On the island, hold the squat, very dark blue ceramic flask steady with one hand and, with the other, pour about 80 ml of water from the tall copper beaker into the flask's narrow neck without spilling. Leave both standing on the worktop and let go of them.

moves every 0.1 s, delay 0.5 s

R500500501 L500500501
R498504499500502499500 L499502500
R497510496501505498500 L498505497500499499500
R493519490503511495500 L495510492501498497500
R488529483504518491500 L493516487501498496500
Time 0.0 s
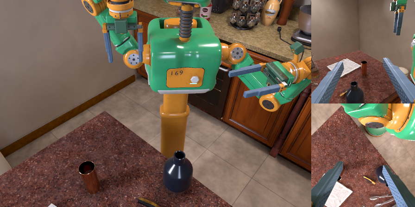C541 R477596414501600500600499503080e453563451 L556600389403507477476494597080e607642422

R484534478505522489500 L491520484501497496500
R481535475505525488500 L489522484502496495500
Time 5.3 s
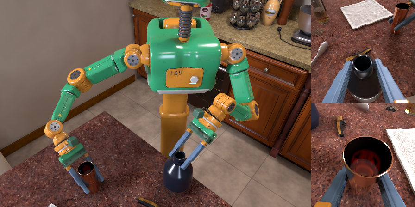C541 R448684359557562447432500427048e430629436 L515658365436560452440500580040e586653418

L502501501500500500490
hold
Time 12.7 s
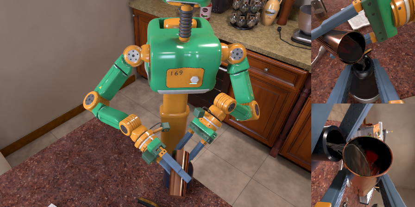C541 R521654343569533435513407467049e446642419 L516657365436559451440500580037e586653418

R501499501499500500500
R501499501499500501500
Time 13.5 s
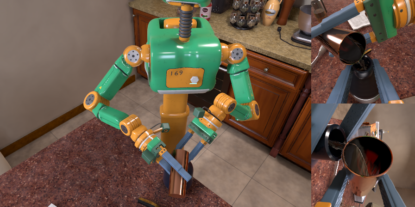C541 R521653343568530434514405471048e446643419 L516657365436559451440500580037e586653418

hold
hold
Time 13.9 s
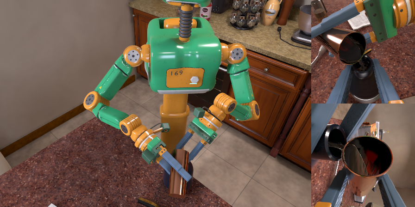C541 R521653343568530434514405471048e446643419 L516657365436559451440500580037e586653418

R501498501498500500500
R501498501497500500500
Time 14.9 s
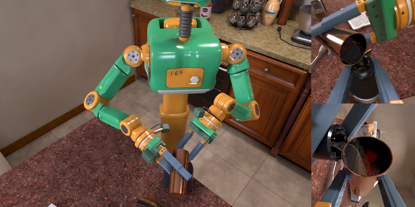C541 R521652343569527432514404476048e446644420 L516657365436559451440500580037e586653418

R500499501499500500500
R500498501498500500500
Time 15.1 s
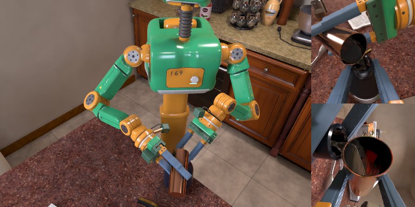C541 R521652343568526432515404477048e446644420 L516657365436559451440500580037e586653418

hold
R501499501499500500500
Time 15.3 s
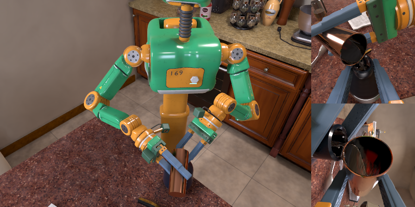C541 R521652343568526432515404478048e446644421 L516657365436559451440500580037e586653418

hold
R500499502499500501500
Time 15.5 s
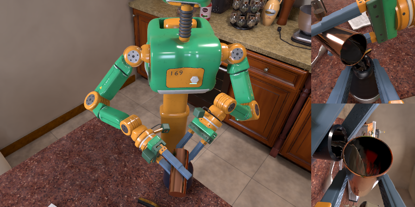C541 R521652343568525432515403479048e446644421 L516657365436559451440500580037e586653418

R500498502498500501500
hold
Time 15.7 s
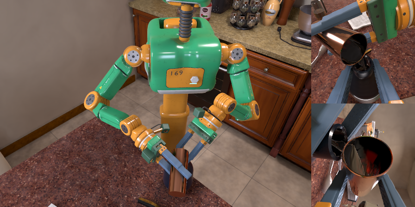C541 R521652343569524431514403480048e446644421 L516657365436559451440500580037e586653418

R501499501499500500500
R501499501499500500500
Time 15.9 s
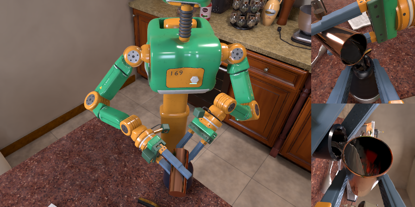C541 R521651343569524431514403480048e446644421 L516657365436559451440500580037e586653418

R501499501498500500500
R500498501
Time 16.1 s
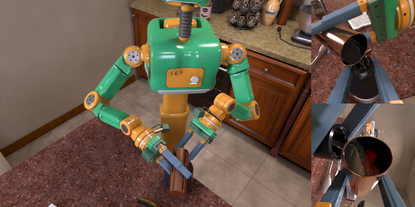C541 R521651343568524431515403482048e446644421 L516657365436559451440500580037e586653418

R500498501499500500500
R501499502499500500500
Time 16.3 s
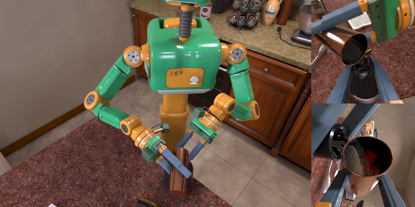C541 R521651343568523431515403482048e446644421 L516657365436559451440500580037e586653418

R501499502499500500500
R500499501499500500500
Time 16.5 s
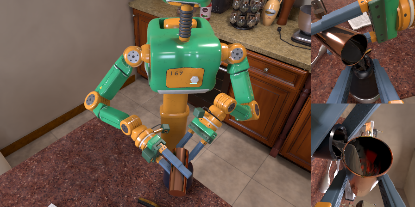C541 R521651343568522431515403484048e446645421 L516657365436559451440500580037e586653418

R500499501498500500500
hold
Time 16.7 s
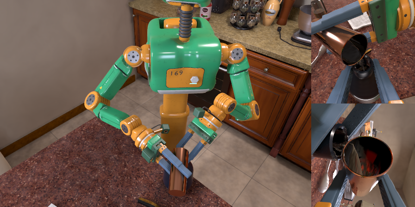C541 R521651343568522430515402484048e446645421 L516657365436559451440500580037e586653418

R501498502499500501500
R501498502499500501500
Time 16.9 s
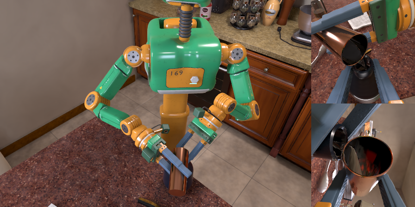C541 R521650343568521430515402485048e446645422 L516657365436559451440500580037e586653418

R501498501498500500500
hold
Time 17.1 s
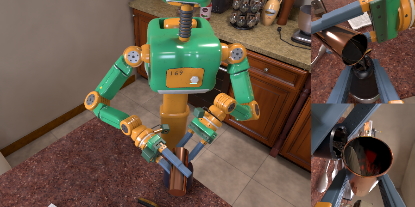C541 R521650343568520430515402486048e446645422 L516657365436559451440500580037e586653418

R500499501499500500500
R500498501499500500500
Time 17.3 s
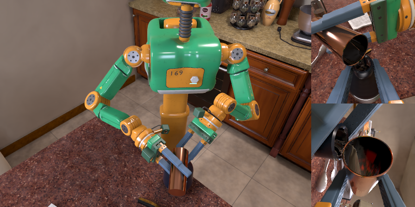C541 R521650343568520430516402487048e446645422 L516657365436559451440500580037e586653418

R500498502498500500500
hold
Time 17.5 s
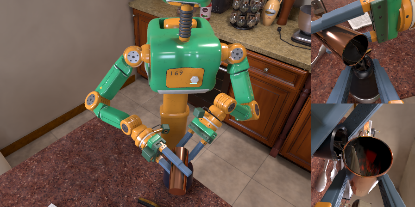C541 R521650343568520430516402488048e446645422 L516657365436559451440500580037e586653418

R501499501499500501500
hold
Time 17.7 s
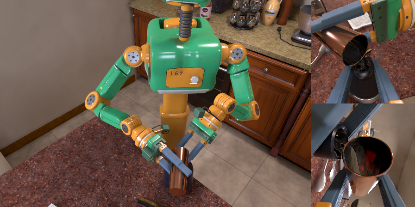C541 R521650343568519429516402489048e446645422 L516657365436559451440500580037e586653418

R501503501505500499500
R500507501511500498500
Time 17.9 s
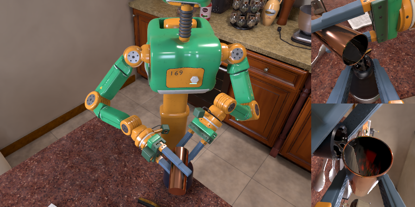C541 R521649343568518429516402490048e446645423 L516657365436559451440500580037e586653418

R500509500515500498500
R501511501516500499500
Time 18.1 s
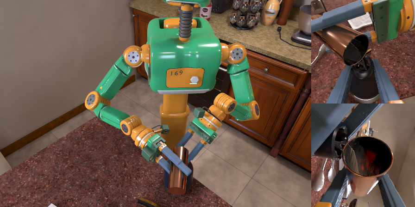C541 R521649343568518429516402491048e446645423 L516657365436559451440500580037e586653418

R501510502516500499500
R501507502515500498500
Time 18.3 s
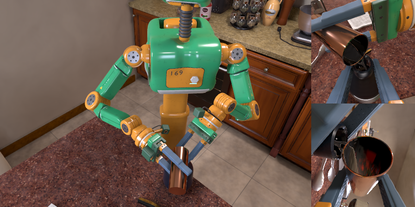C541 R521650343568520430516402488048e446645422 L516657365436559451440500580037e586653418

R501504502509500499500
hold
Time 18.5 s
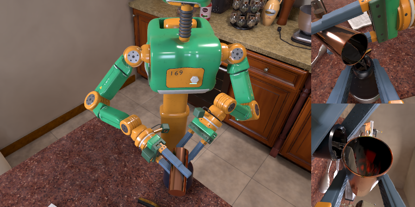C541 R521652343569526432514404477048e446644420 L516657365436559451440500580037e586653418

R500499501500500500500
hold
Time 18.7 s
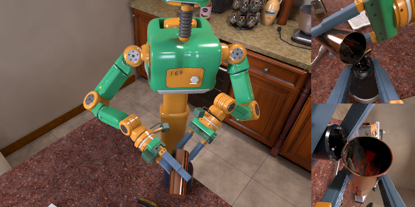C541 R521654343569534436513407465048e446642418 L516657365436559451440500580037e586653418

hold
hold
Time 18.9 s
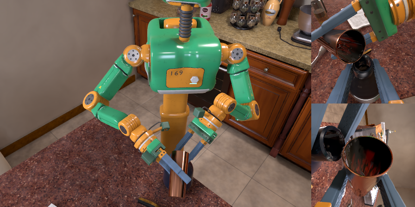C541 R521655343569538439512410457048e446641417 L516657365436559451440500580037e586653418

hold
hold
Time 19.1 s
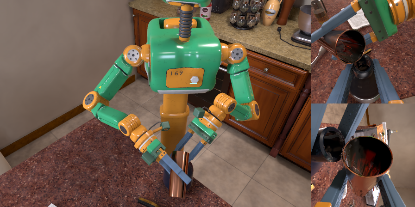C541 R521655343569538439512410457048e446641417 L516657365436559451440500580037e586653418

hold
hold
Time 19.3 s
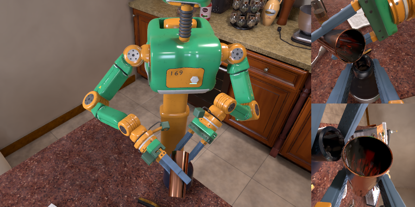C541 R521655343569538439512410457048e446641417 L516657365436559451440500580037e586653418

hold
R500500501
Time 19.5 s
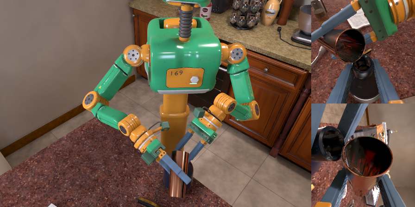C541 R521655343569538439512410457048e446641417 L516657365436559451440500580037e586653418

R496500502502500500500
R490500504505500499500
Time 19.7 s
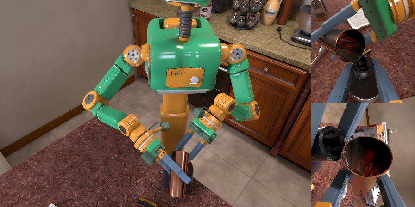C541 R521655343569538439512410457048e446641417 L516657365436559451440500580037e586653418

R483500506509501496500
R478501507512502494500
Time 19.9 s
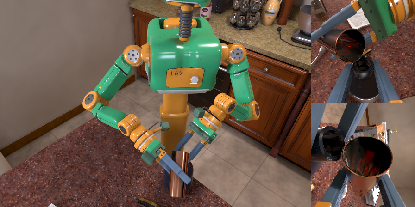C541 R521655343569538439512410457048e446641417 L516657365436559451440500580037e586653418

R477502507514503493500
R477503506515504493500
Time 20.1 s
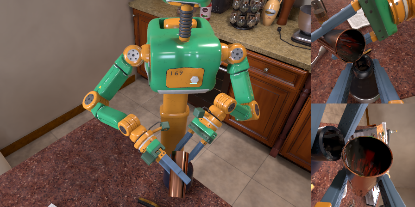C541 R520655343569539439512411456048e445641417 L516657365436559451440500580037e586653418

R477504506514505493500
R477505507514506493500
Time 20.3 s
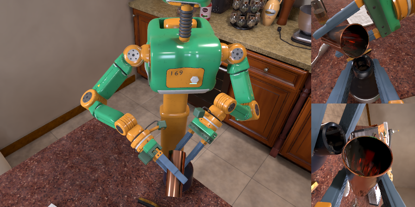C541 R516655344570541441509414450048e443638418 L516657365436559451440500580037e586653418

R477505507514506493500
R477506506515506493500
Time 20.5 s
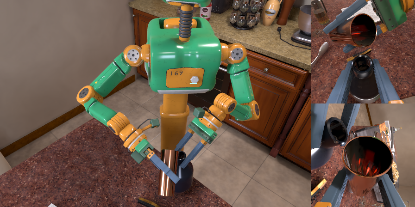C541 R511656346571543444503419441048e439636421 L516657365436559451440500580037e586653418

R477507506515506493500
R477507506514506494500
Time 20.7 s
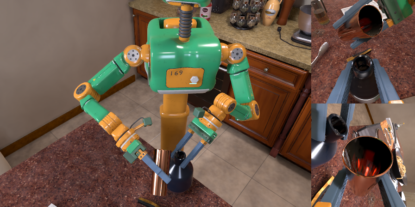C541 R505657347571545446496426433048e437634423 L516657365436559451440500580037e586653418

R477507506514507495500
R476508506514508495500
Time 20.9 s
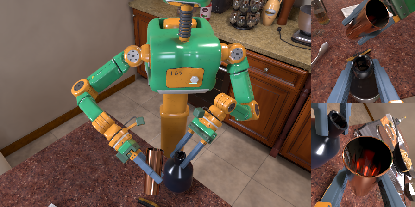C541 R500658348572546448488434426048e435633425 L516657365436559451440500580037e586653418

R475509506514508495500
R475509507514508495500
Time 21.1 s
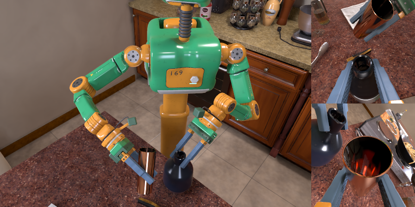C541 R495659349572548450481444419048e433631427 L516657365436559451440500580037e586653418

R474510507514509496500
R472511507514509497500
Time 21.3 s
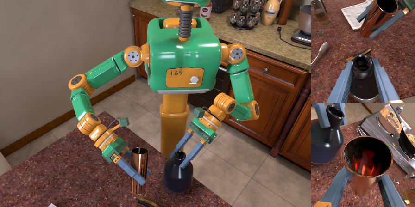C541 R489661351572550451474454415048e432630429 L516657365436559451440500580037e586653418

R471512507513509497500
R470514507513510497500
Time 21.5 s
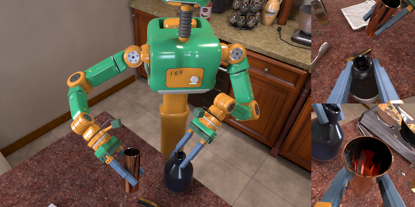C541 R483663352571552452467465412048e431628430 L516657365436559451440500580037e586653418

R468516507512511498500 L501501501
R466519508511512499500
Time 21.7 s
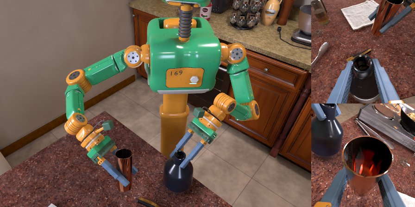C541 R477665353570555453460475412048e430627432 L516657365436559451440500580037e586653418

R464524507507513500500
R465528506502513500500
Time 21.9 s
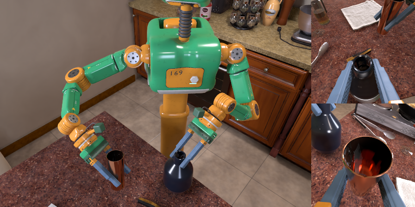C541 R470667355568557454453486413048e430626433 L516657365436559451440500580037e586653418

R476524504500509501500
R489517502
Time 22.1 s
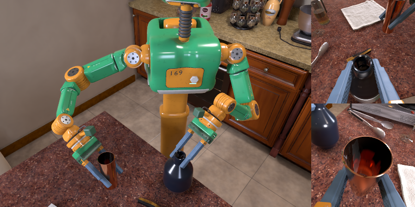C541 R463671356566560454446495416048e429625434 L516657365436559451440500580037e586653418

R498511502
R501505501
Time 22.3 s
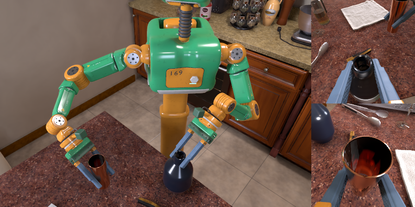C541 R455676358562562451438500422048e429625435 L516657365436559451440500580037e586653418

hold
hold
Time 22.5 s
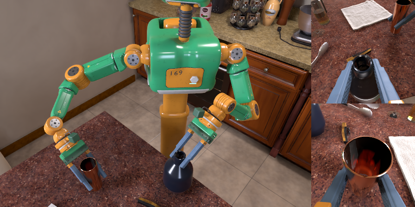C541 R449681359558562447432500426048e429626436 L515657365436559451440500580037e586653418

hold
R501501501500501500532 L501501501501500499540
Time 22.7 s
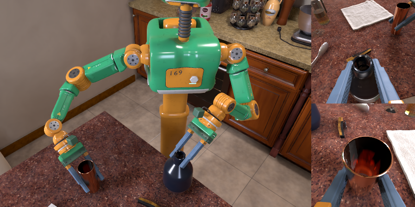C541 R448684359557562447432500427048e430628436 L515657365436559451440500580037e586653418

L501501501501500499540
L500500501500500500530
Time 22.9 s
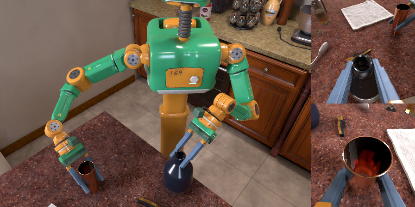C541 R448684359557562447432500427048e430628436 L516657365436559451440500580037e586653418

L501499501500500500500
hold
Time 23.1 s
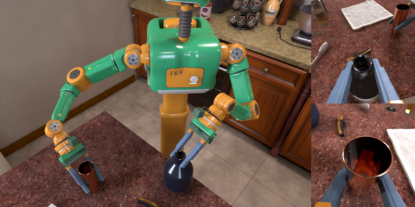C541 R448684359557562447432500427048e430628436 L516657365436559451440500580037e586653418

hold
R499497504 L502498503
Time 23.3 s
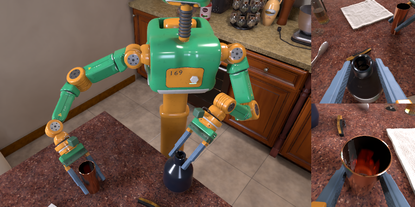C541 R448685359557562446431500427078e430628436 L516658365436560452440500580071e586653418

R496493506 L505495505
R491486511 L511489508
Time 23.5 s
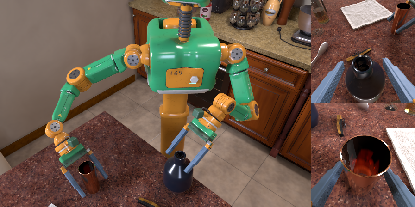C541 R448685359557562446431500427080e430628436 L516658365436560452440500580080e586653418

R486476517 L516482512
R484468520501499499500 L519476515
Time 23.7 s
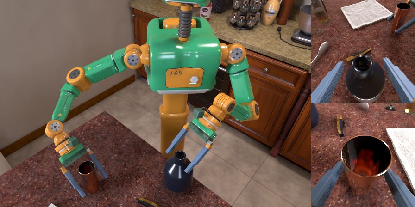C541 R448685359557562446431500427080e430628436 L516657365437560452440500580080e586653418

R486465519e496448496 L519473515
R488465516e501448495 L517473513
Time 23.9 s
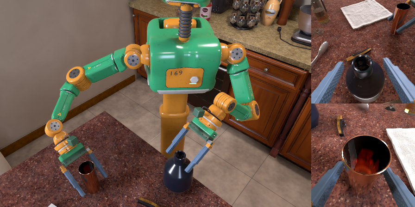C541 R447683360557562446431500427080e429627437 L516656366437560452440500580080e587653418

R488467513 L515476511e504489490
R491473510 L512480509e503490491
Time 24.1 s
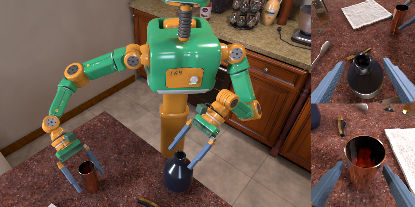C541 R443678363556563446431499427080e427621439 L520653368437560452440500580080e589651418

R495482507 L508486506500500501500e505491493
R498490505 L504492503e505493496
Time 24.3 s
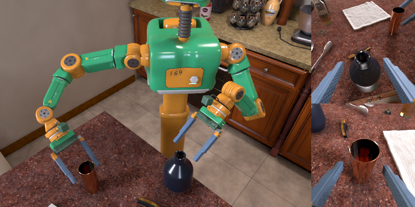C541 R440671367558563447432501427080e426609439 L524647372437560451440501580080e592649416

hold
hold
